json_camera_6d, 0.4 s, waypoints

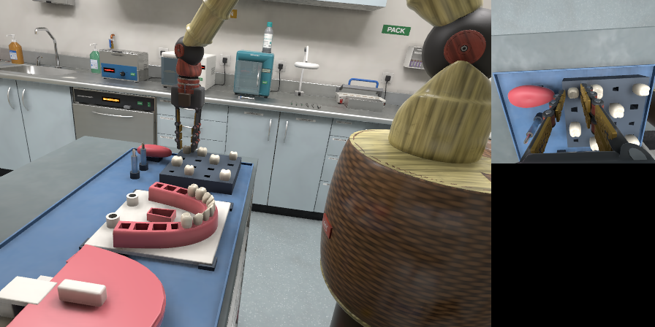R -186 -64 982, -10 92 38, 99 13 -7, 33. Base. Camera 404, 10 -92 -38
{"arm": {"position": [-0.186, -0.064, 0.982], "rotation": [0.115, -0.364, 0.924, 0.989, 0.132, -0.071], "gripper": 0.033}, "base": [0.000, 0.000, 0.000]}

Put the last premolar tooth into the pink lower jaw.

{"arm": {"position": [-0.187, -0.054, 0.985], "rotation": [0.115, -0.365, 0.924, 0.989, 0.133, -0.071], "gripper": 0.000}, "base": [0.000, 0.000, 0.000]}
